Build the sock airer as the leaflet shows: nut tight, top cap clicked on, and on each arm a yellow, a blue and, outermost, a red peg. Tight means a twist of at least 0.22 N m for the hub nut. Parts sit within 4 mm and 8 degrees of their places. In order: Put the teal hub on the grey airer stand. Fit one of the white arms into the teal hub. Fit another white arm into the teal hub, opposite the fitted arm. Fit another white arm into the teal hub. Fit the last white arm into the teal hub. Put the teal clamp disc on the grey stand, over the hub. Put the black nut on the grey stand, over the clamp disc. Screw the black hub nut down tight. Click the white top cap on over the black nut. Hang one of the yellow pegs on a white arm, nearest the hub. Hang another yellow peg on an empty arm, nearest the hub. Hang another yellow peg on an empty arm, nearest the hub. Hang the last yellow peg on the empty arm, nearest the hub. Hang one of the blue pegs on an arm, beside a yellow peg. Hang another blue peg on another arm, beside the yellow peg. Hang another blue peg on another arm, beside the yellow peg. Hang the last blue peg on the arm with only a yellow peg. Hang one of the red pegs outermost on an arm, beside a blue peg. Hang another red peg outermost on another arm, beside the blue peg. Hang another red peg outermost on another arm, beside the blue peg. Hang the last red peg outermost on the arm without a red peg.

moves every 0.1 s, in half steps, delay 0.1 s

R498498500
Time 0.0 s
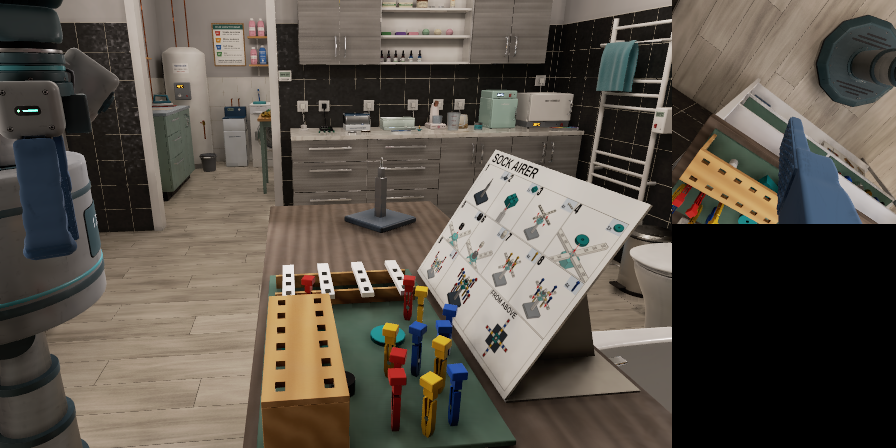C518 R434539362499600500454499589090e392402408

B504501500
B513505500
R498498504 B525510500
B537515500
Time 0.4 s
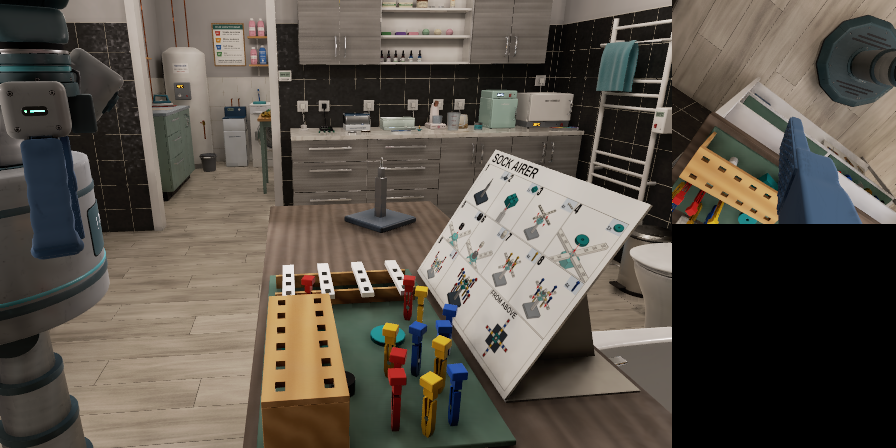C518 R437539365500600501454499589090e396402412

B548519500
B555522500
B559524500
B560524500
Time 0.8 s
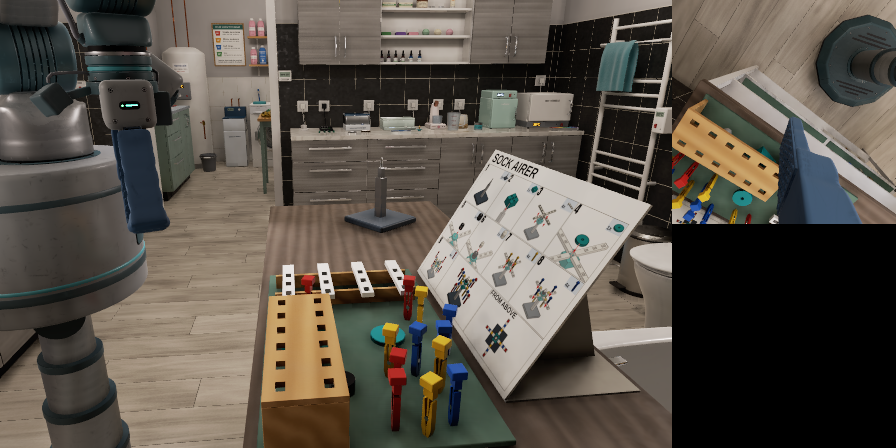C518 R452539384499600500454499589090e411402430

B558523499
B553520499
B544517500
B533513501
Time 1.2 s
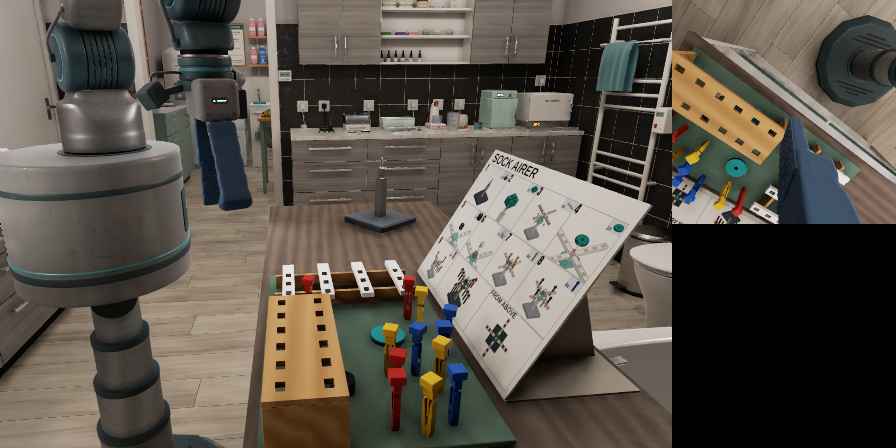C518 R468539401499600500454499589090e427402447

R494496498 B520508500
B508503500
hold
hold
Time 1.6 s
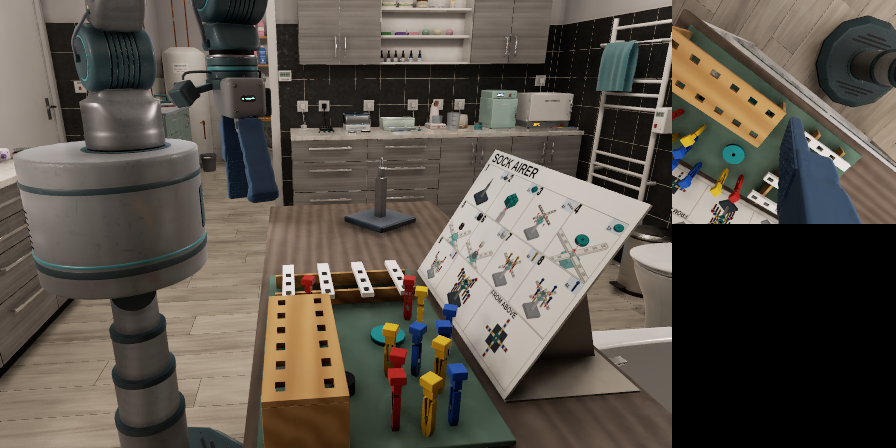C518 R471539405499600500454499589090e430402452

hold
hold
hold
hold
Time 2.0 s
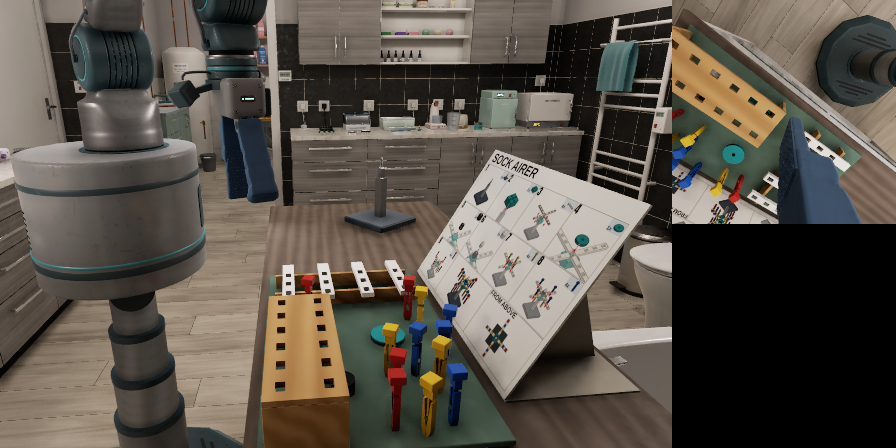C518 R472539405499600500454499589090e430402452

R492498504502512496500
R488498511502524490500
R481496515503540486500
R475496521507552482500
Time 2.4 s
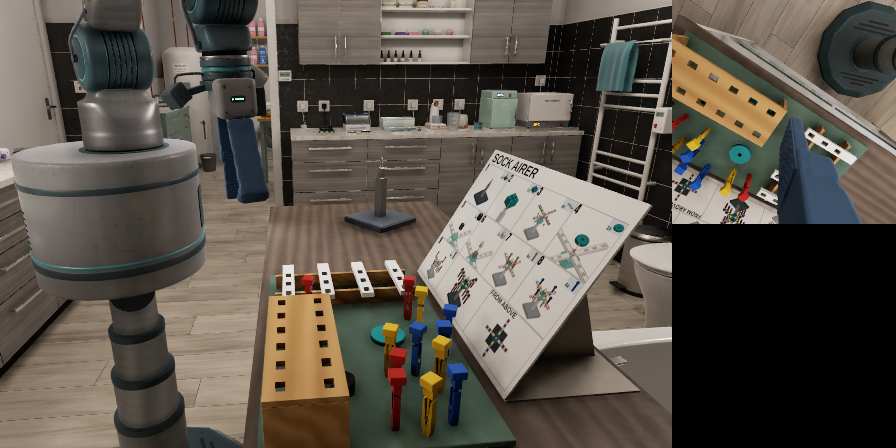C518 R470539407505600501469500595090e427401453

R471496521513560477500
R471498523515562477460
R473498523517562479460
R475498523519562479460
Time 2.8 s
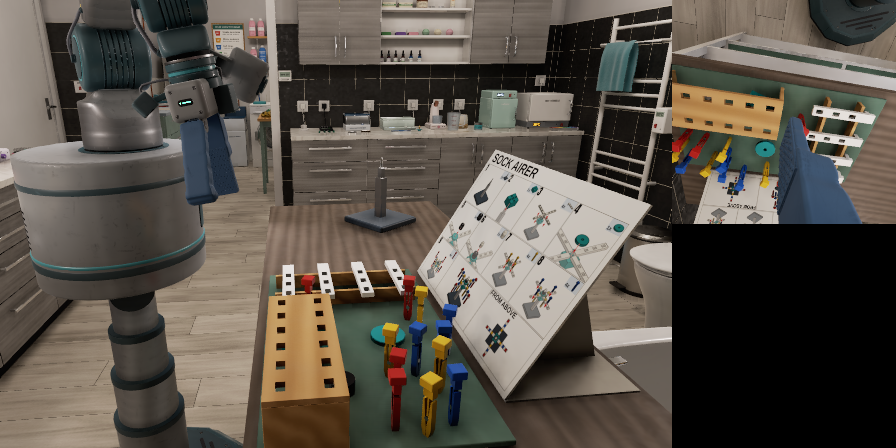C518 R465538412521598505513492599090e420398454

R477502519523560479500
R479508517525560479471
R485514513527560481500
R490520508529558481500
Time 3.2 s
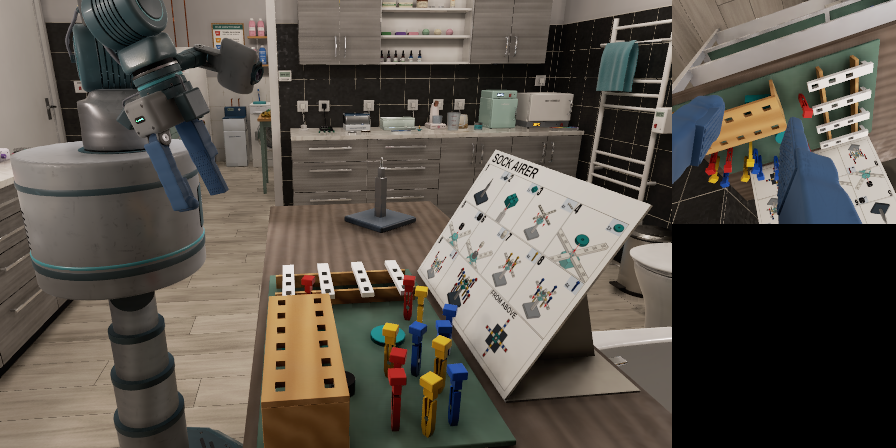C518 R461540415538592509551471581048e415398451

R496528504533556482500
R500534500535556482500
R506540496537554482500
R510544494537552482500
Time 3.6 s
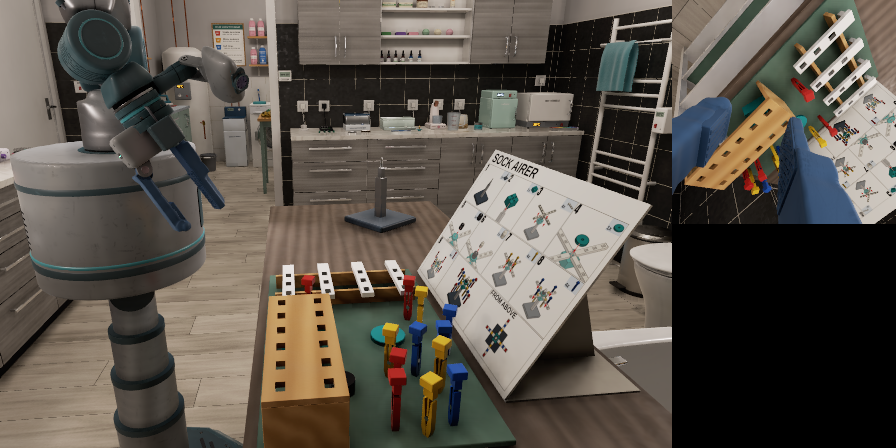C518 R461548415554583513572447544045e415405438

R514550489541552484500
R514554489543550486500
R515554487545548486500
R515554487547546484500
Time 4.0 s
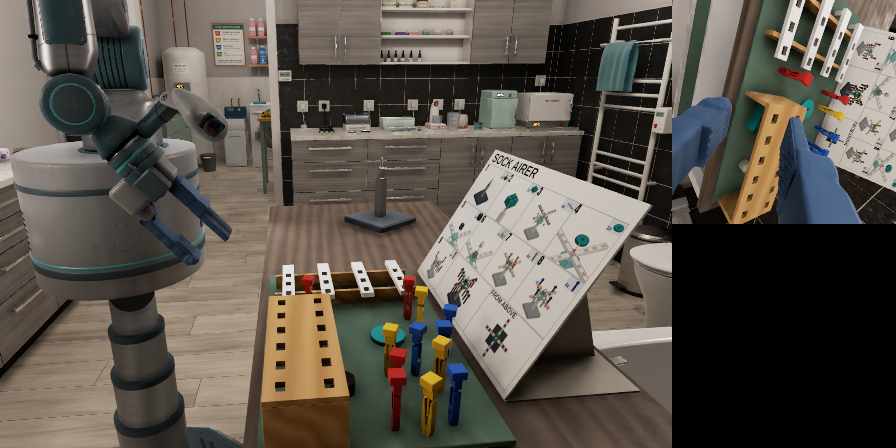C518 R464559412567572516574432497045e416419420

R516554489549544484500
R514554489551542486500
R515552487553538488500
R515552487553536488500
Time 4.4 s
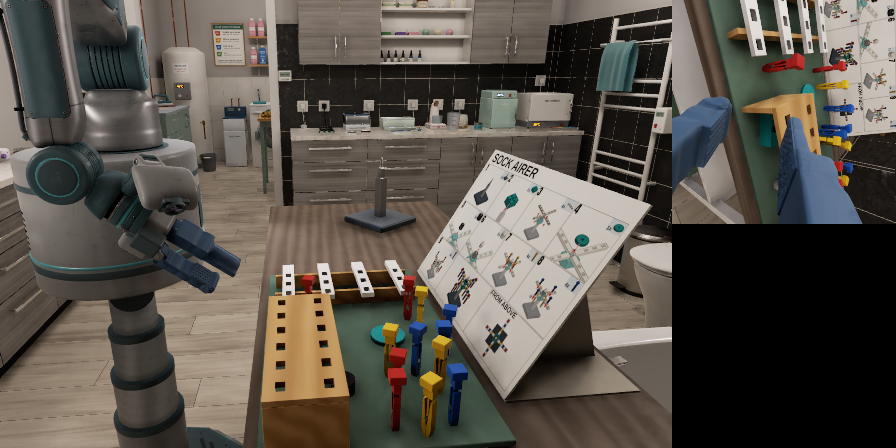C518 R468570409579559518559436451045e415438405

R515554487555536487500
R516554489557534487500
R515552487559530487500
R513552487559528487500
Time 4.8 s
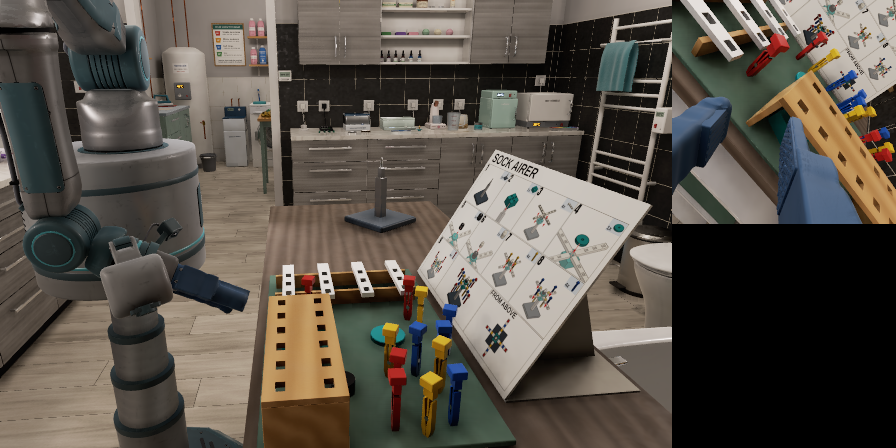C518 R471582406588543520538461416045e414459395

R514550489558524489500
R514546489554520492500
R510534492542514492500
R506524496528510495500
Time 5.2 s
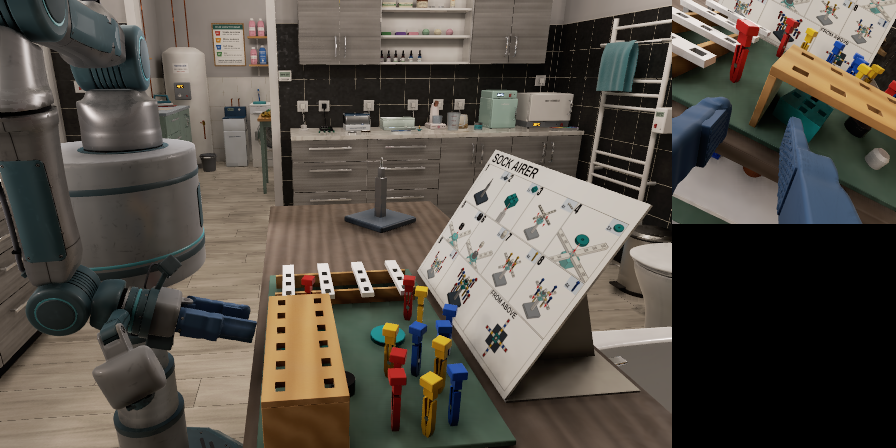C518 R474592404593529521524494403045e413478391

R502510500514506497500
hold
hold
hold
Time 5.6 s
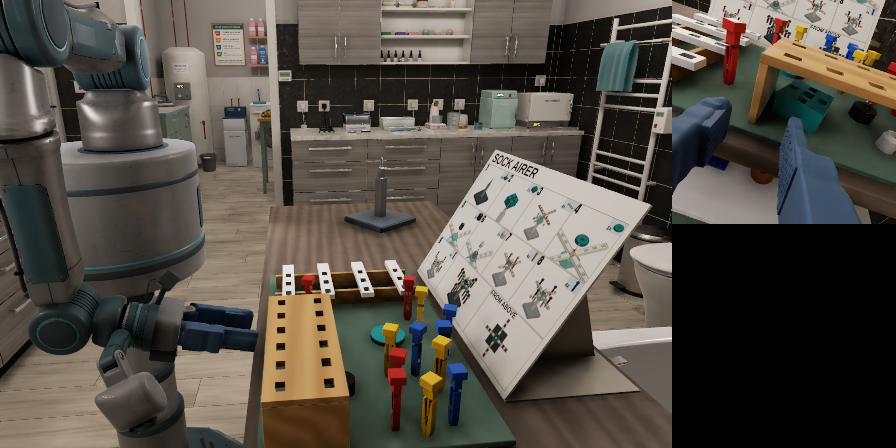C518 R474593404594526520521500402045e413481391

hold
hold
hold
R500496502
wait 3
R500498502500500500460
R500498502500500500460
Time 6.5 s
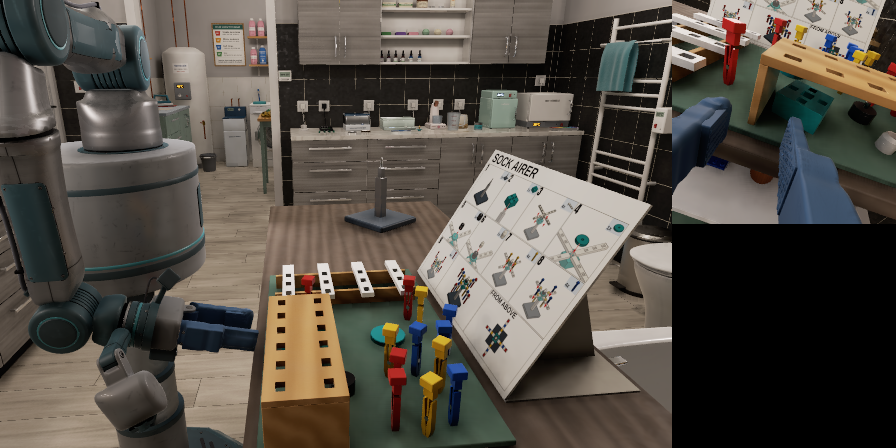C518 R474593404594527520521500402045e413481391

R500498502500500500460
R500498502500500500460
R500498502500500500479
hold
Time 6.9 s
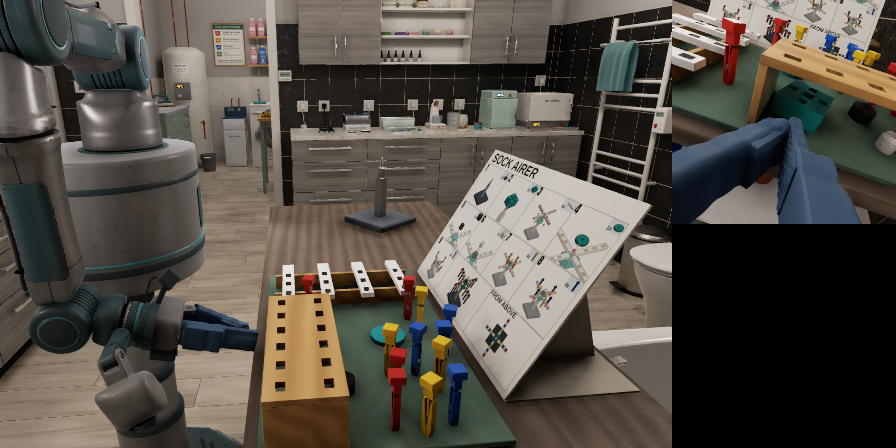C518 R475593404594527520521500402000e413481391

R508498506
R524500509
R541502512
R547502512
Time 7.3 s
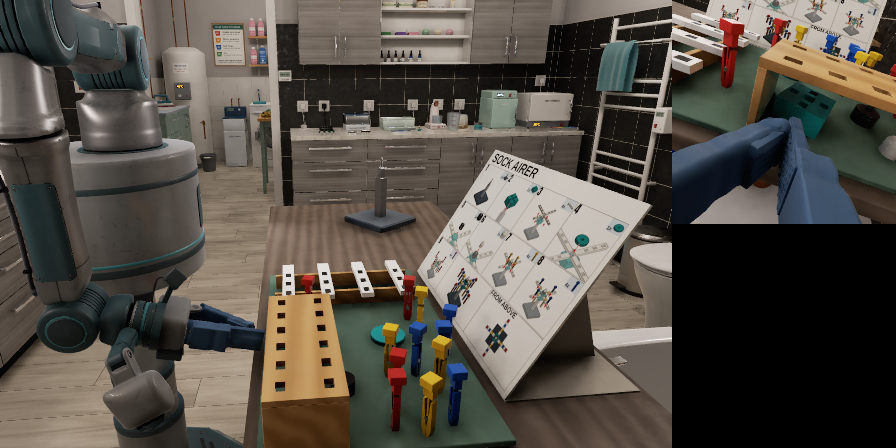C518 R479593405594527521521500402000e418481392

R538502508
R526500503498500500500
R520498499
R520496495
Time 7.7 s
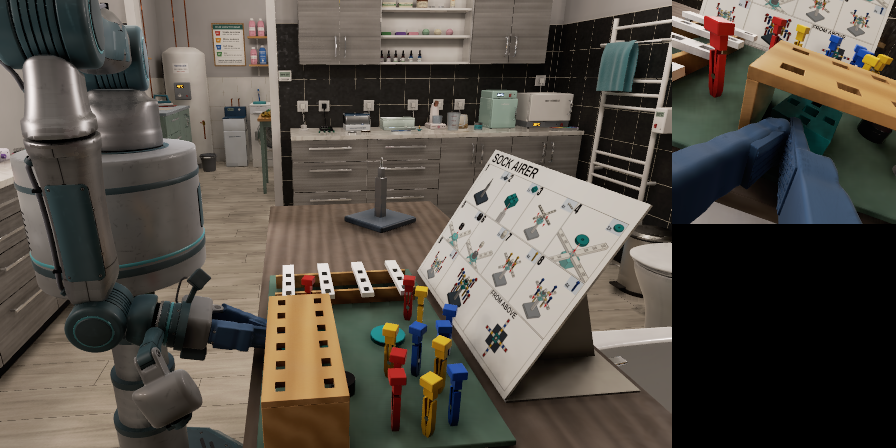C518 R486594405594527521521500402000e424482393

R524498495
R524498495
R524498497
R524498495
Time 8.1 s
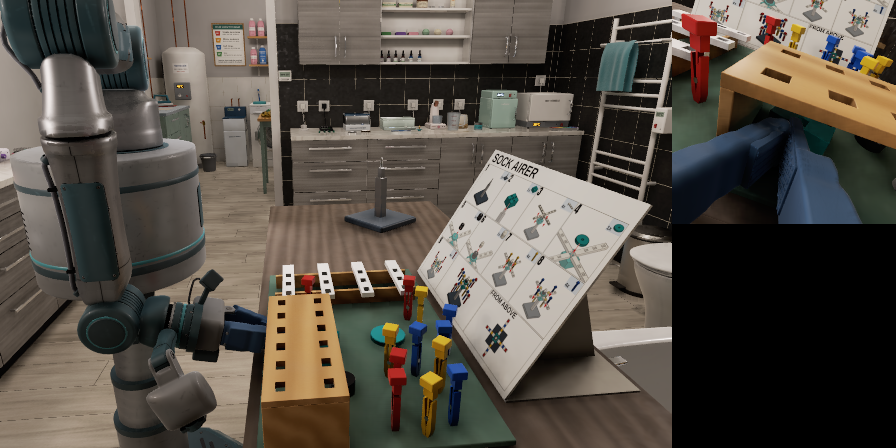C518 R491594404594527521522500402000e428482395

R524498495
R524498495
R526496497
R524496495
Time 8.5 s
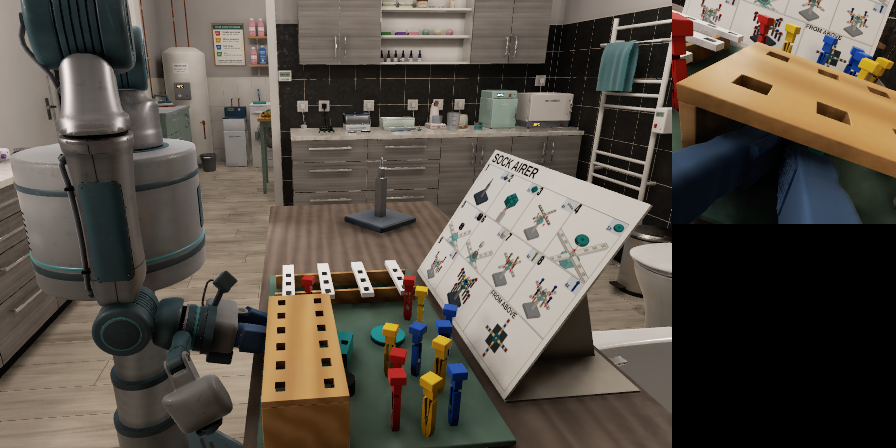C518 R496594403594527521521500402000e432482396

R518496497
R504498500
hold
R494498502
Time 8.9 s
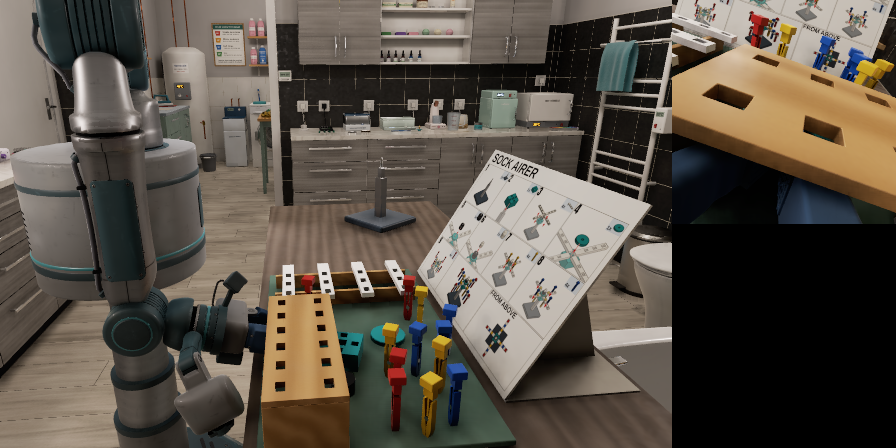C518 R498594402594527521521500402000e434482397

hold
hold
hold
R480494497
R456492492
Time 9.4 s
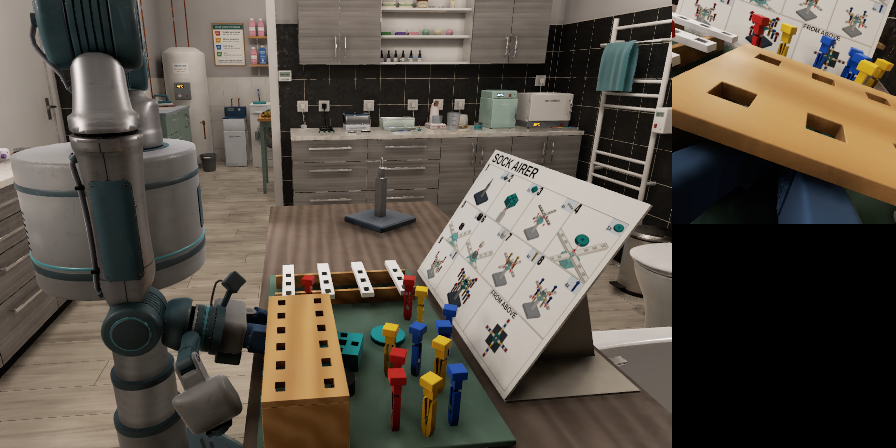C518 R498594403594527521521500402000e433482396

R427486485
R411484482
R417484484
R433488489
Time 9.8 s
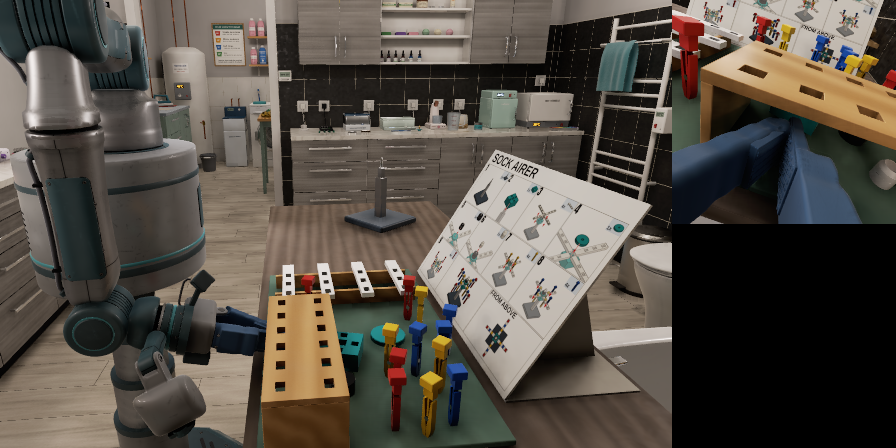C518 R483592399594527520521500402000e418479392

R452486492500498502500
R464476494504496504500
R480450497508488508500
R496422500515480513500
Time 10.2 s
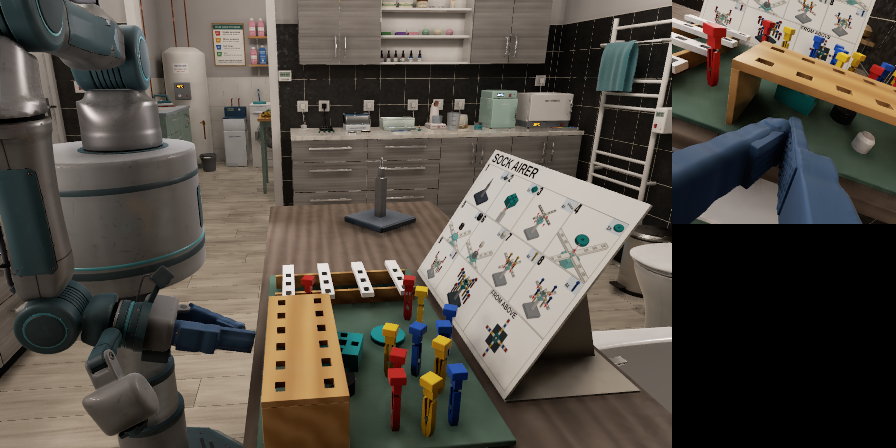C518 R473588397593528522523502403000e411473391

R512400501519474521500
R520390499521470531540
R524390493520470541540
R524400489516472551540
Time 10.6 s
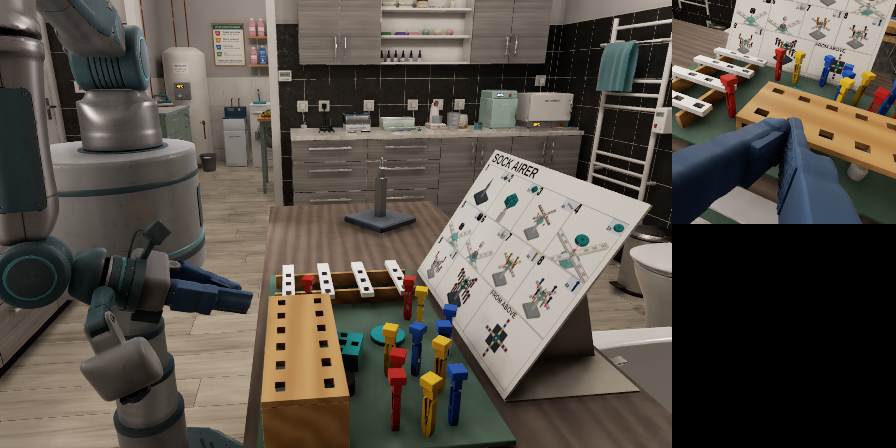C518 R475568396581539543538520410000e417449400

R523424485511478560540
R523446481505484564540
R525470481499492568527
R525490485495498568500
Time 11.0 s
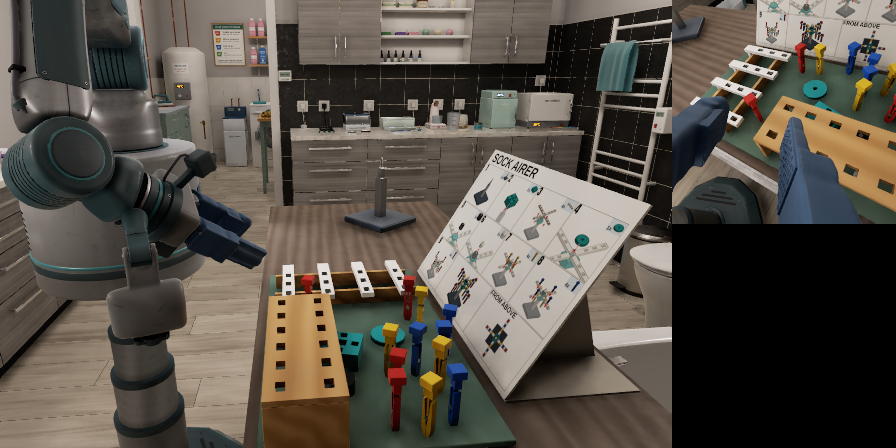C518 R480554392552565556536543417068e427435411

R530512491489502569500
R536528494485506569500
R544542498479510567500
R552556502471512561500
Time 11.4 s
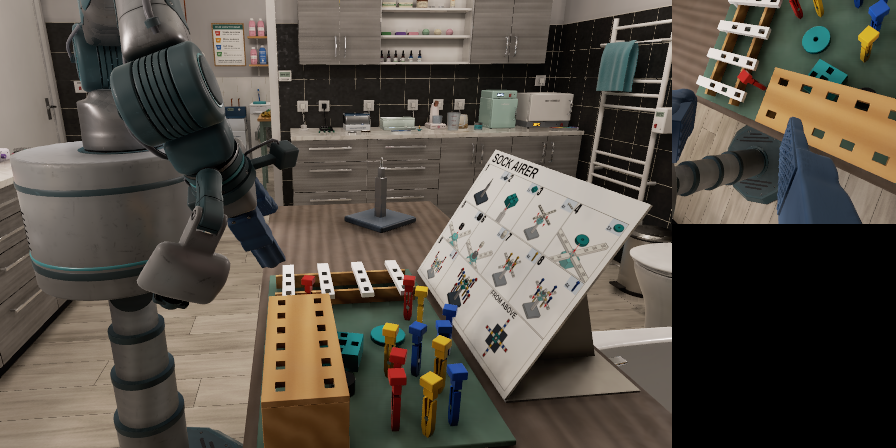C518 R486557390515586549510548413069e443436418

R564566505464514556500
R576572507458514548500
R582570504458512536500
R580562502459510524500
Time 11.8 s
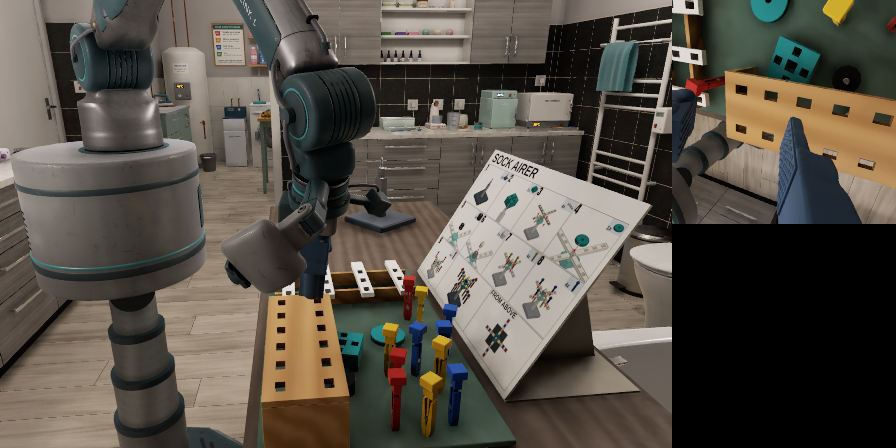C518 R501571390483596524487522403069e463448426

R562544501469508515500
R542528502478504507500
R518514503488502503500
R504504502
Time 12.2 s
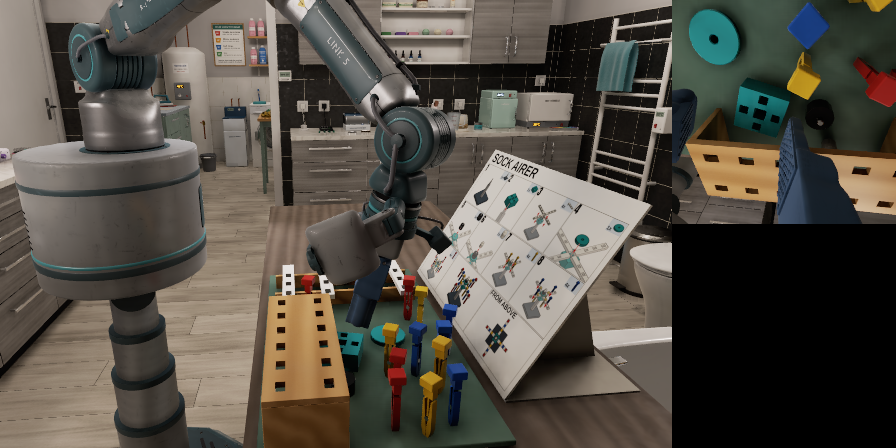C518 R513580390474596506482501402069e472456432

R498500502
hold
hold
hold
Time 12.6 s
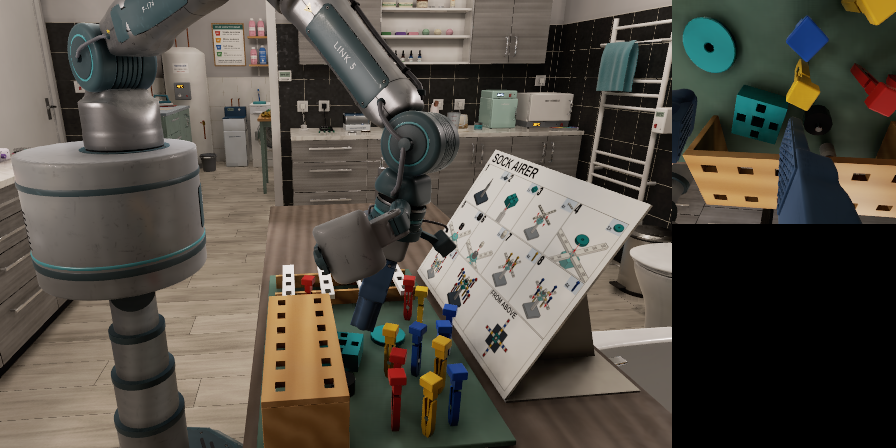C518 R513580390474597505481500402069e472456432

R496496502
R494496500
hold
hold
hold
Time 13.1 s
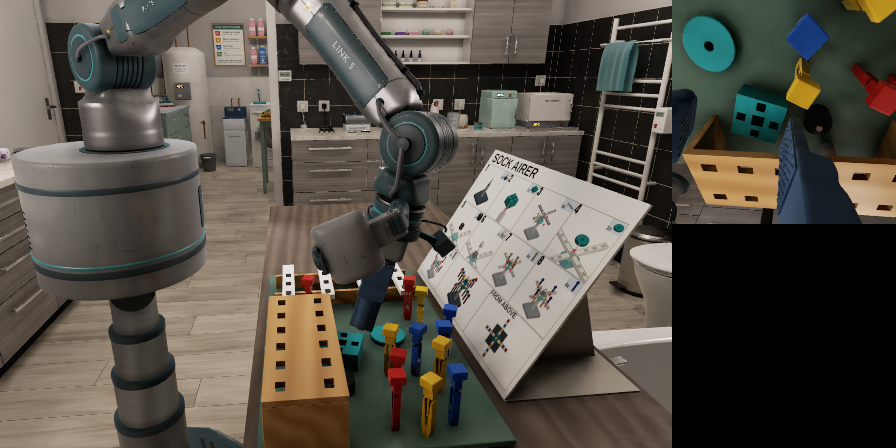C518 R513580390474597505481500402069e472456432

R490516500
R484536501
R478554501500500502500
R480560503
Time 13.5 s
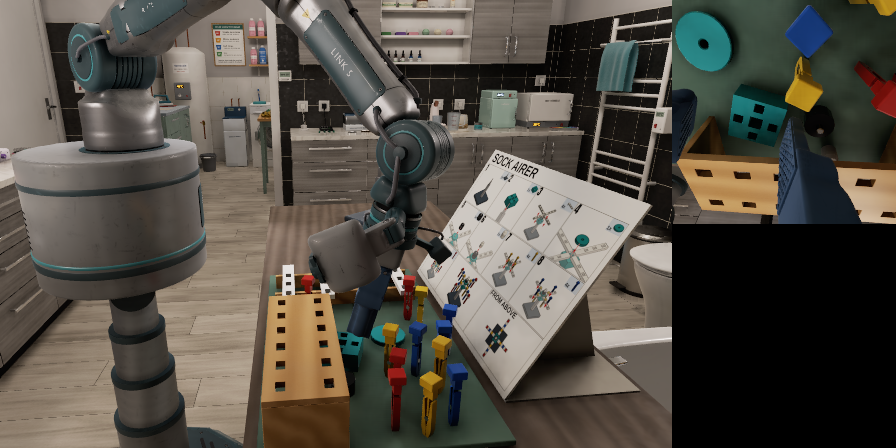C518 R511585390474596505481500402069e472460430

R482556505
R486542503
R490524502
R492512502
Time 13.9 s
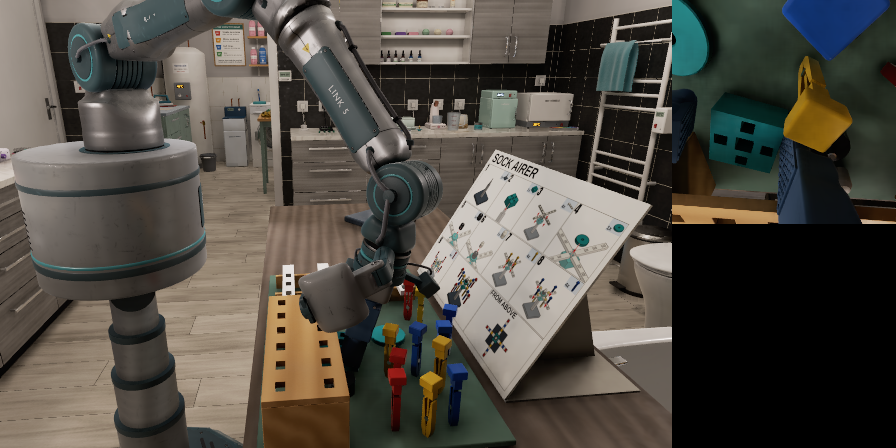C518 R508596390473596505481500402069e473466429

hold
hold
R498496500
R498496500500500500460
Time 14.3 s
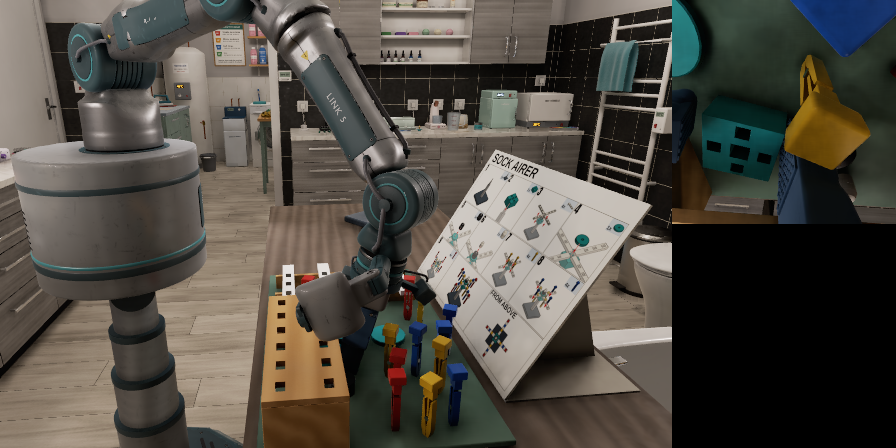C518 R508597390474596505481500402069e473466429

R498498500500500500460
R498498500500500500460
R498498502500500498490
R498498500498500498490
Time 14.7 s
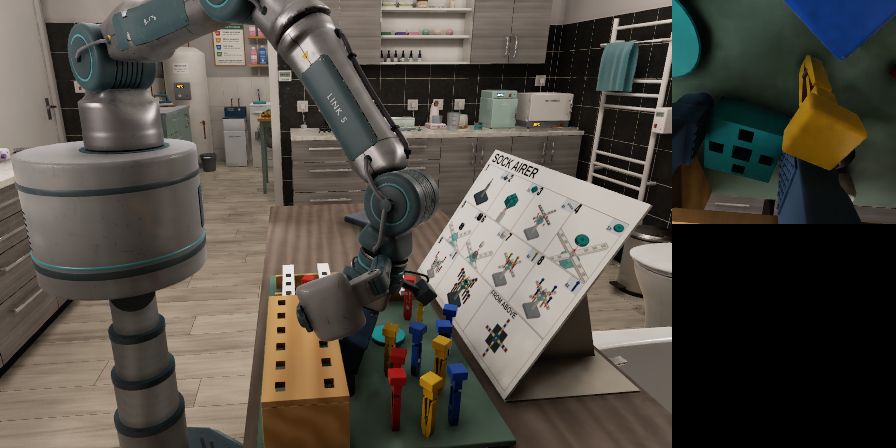C518 R508597390474596505481500402057e473466429

R496498500500500500490
R496498502500500500500
hold
R498492502
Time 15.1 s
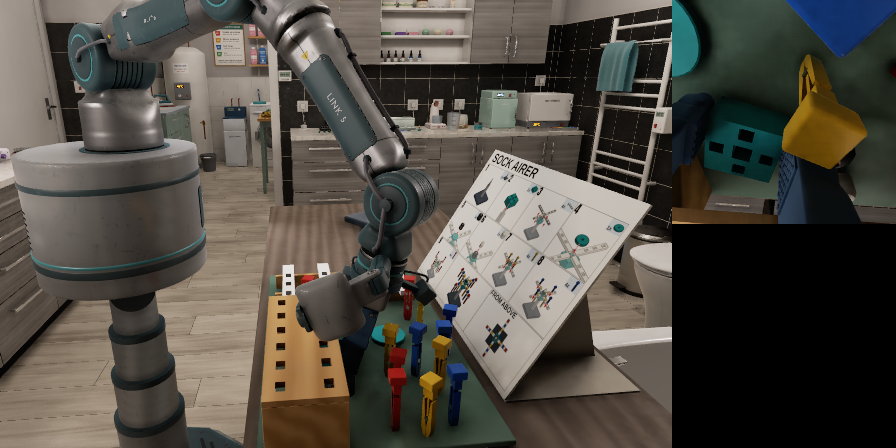C518 R508597390474596505481500402057e473466429

R500482502
R506474510
R515476523
R524478535
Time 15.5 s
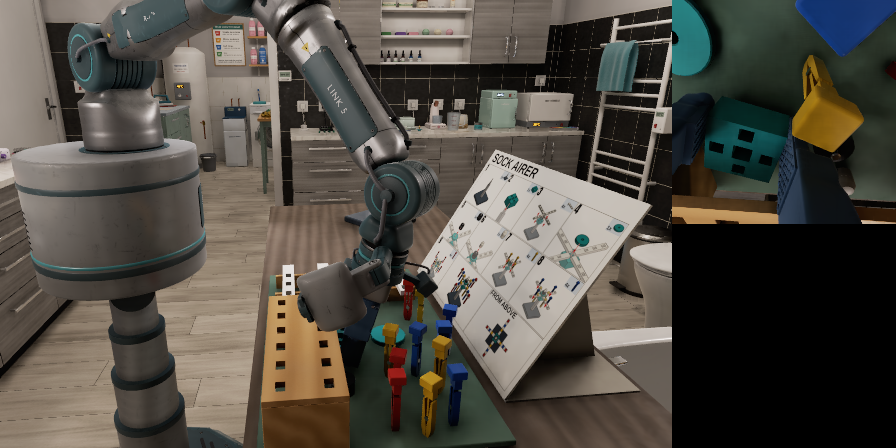C518 R510594392474596504481499402057e473463431

R530480543
R528482541
R522484533
R513488519
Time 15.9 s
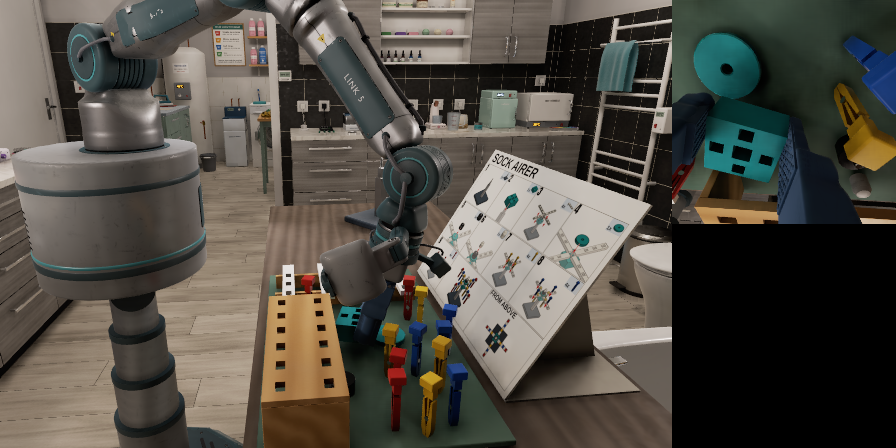C518 R515591400474596504481499402057e476461436

R504492510
hold
hold
hold
R501490520502492498500
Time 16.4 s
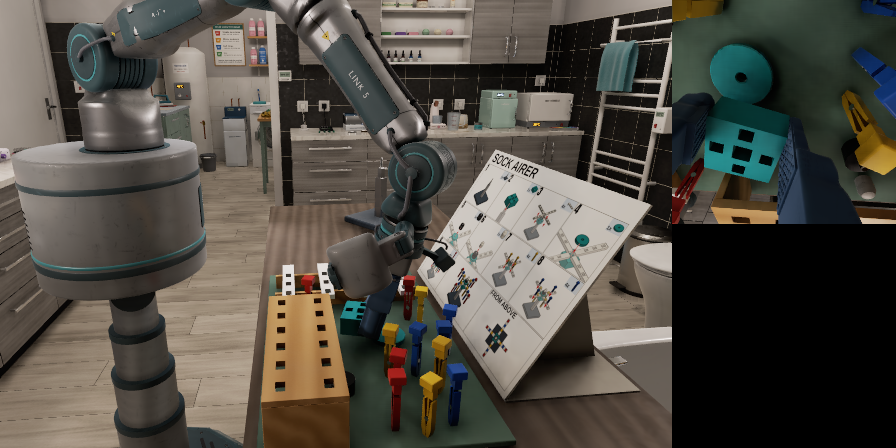C518 R516590401474596505481499402057e477461436

R504482542504484496500
R507472572504472494500
R508466594506464492500
R511460608506458492500
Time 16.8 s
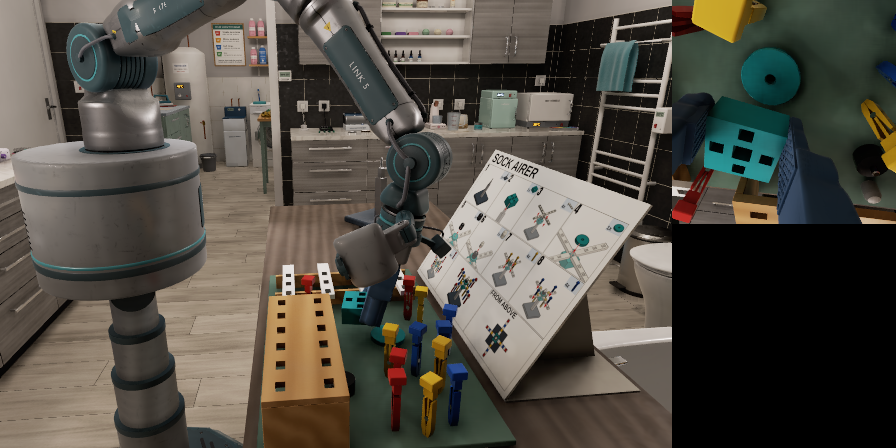C518 R518587412476597503496502400057e478451444

R511456612506456492500
R511456614506454492500
R511458614506454492500
R511458616506454492500
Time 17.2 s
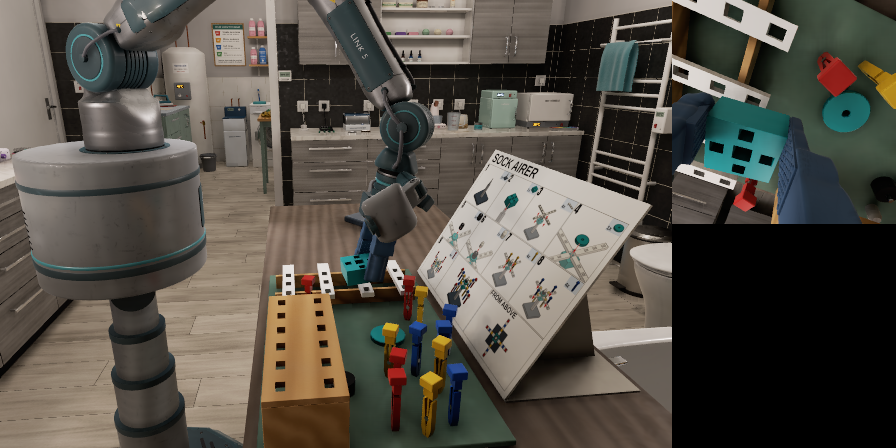C518 R520579435482598499528504404057e478438459

R513458616504454494500
R511456616504454494500
R511456614504454494500
R511456614504454494500
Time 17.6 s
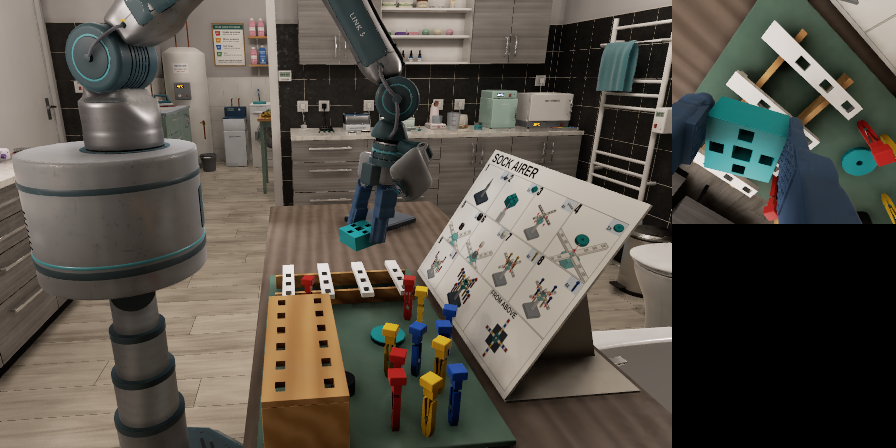C518 R523570459488599496559504419057e475428475

R513458614502456494500
R513458616500454494500
R511458616500454494500
R511458616500454496500
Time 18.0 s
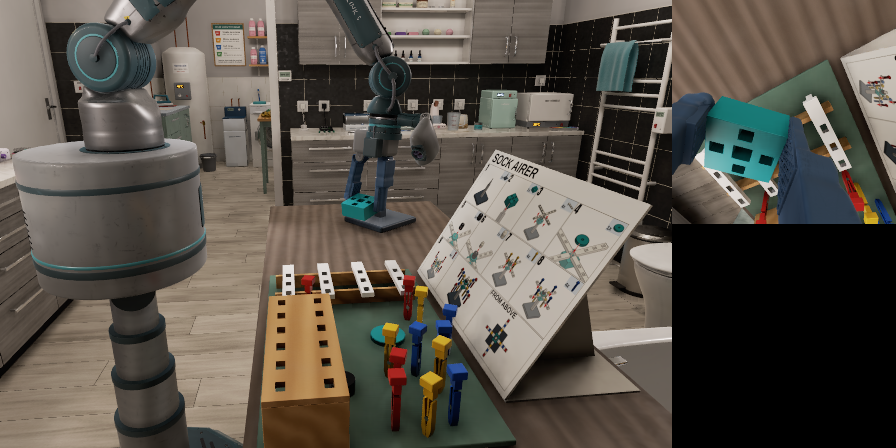C518 R526562483494600492582501443057e471421491

R511460616500454496500
R513464618498454496500
R513468618498452496500
R513474620496452496500
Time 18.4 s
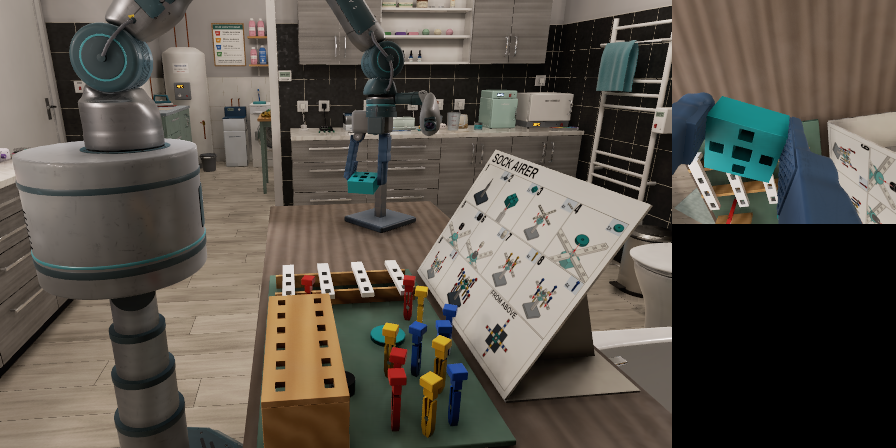C518 R529555507500599489597498474057e467418505

R513478620496452496500
R511482620496452498500
R513486620494452498500
R513490620494452498500
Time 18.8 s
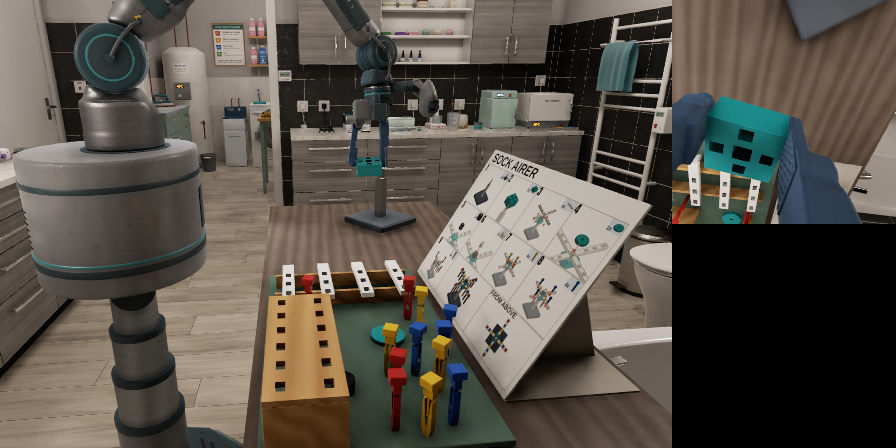C518 R532551532505599486599496509057e465420518

R514492622494452496500
R513494620492452498500
R513494618492452498500
R513496614492454498500
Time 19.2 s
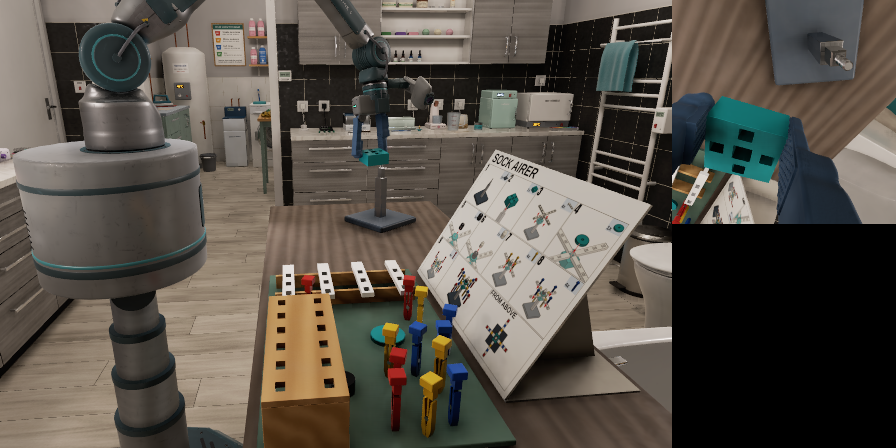C518 R536550557512598483590497544057e464427532

R513498602492460498500
R508498578494470498500
R504496552496478500500
R503494524
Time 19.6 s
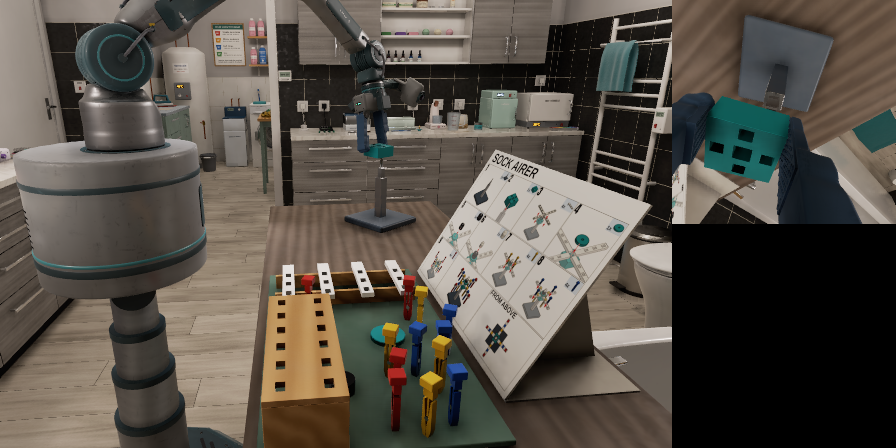C518 R538550576517597481575500566057e463434542

hold
hold
hold
hold
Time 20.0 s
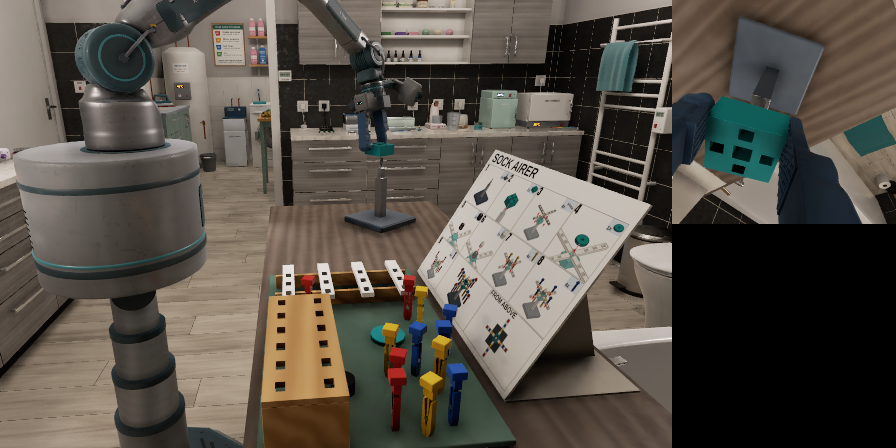C518 R539550578517597481574500568057e464434542

hold
R498498496
R500498494
hold
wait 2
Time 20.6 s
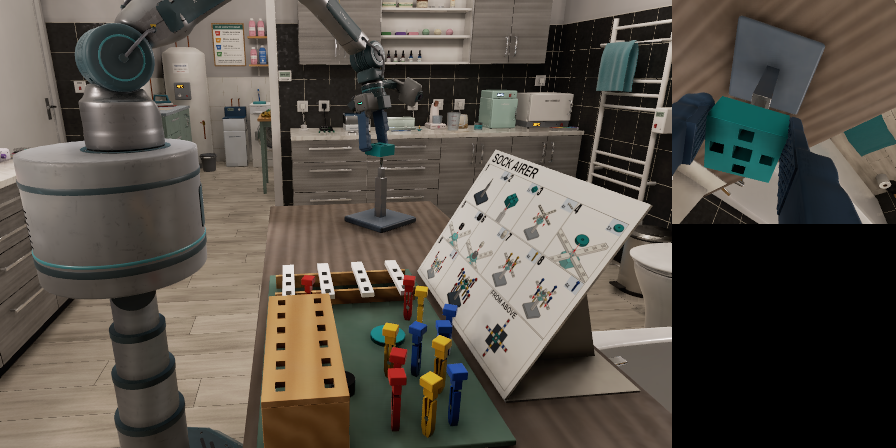C518 R539550578517597481574500568057e464434542

R502504490498498498500
R505510486
R503516488498500498500
R502516494
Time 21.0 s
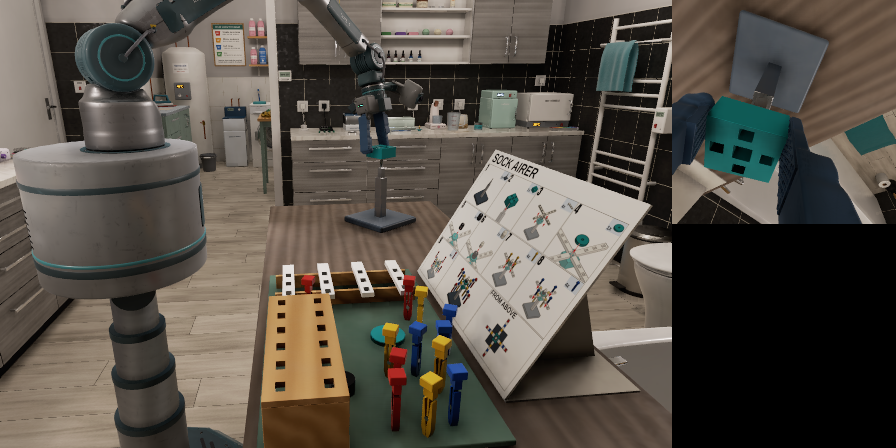C518 R540552576518596480573500568057e465435542

R498524498
R498530498
R498530498
R500524498
